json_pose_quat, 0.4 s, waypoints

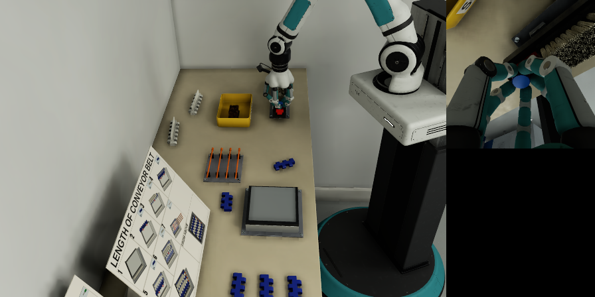R 336 -301 81, 0 0 -100, -89 46 0, 24, tips 0 -19 146, 15 -13 145, 18 11 145, -5 20 146, -20 2 146. Base. Camera 942 1064 1056, -20 -75 -62, -95 31 -6
{"arm": {"position": [0.336, -0.301, 0.081], "rotation": [0.001, 0.522, -0.853, -0.002], "gripper": 0.024, "thumb": [0.000, -0.019, 0.146], "index": [0.015, -0.013, 0.145], "middle": [0.018, 0.011, 0.145], "ring": [-0.005, 0.020, 0.146], "little": [-0.020, 0.002, 0.146]}, "base": [0.000, 0.000, 0.000]}

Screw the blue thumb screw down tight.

{"arm": {"position": [0.336, -0.302, 0.123], "rotation": [0.001, 0.517, -0.856, -0.001], "gripper": 0.045, "thumb": [0.000, -0.032, 0.146], "index": [0.029, -0.011, 0.146], "middle": [0.021, 0.025, 0.146], "ring": [-0.017, 0.027, 0.146], "little": [-0.031, -0.009, 0.146]}}
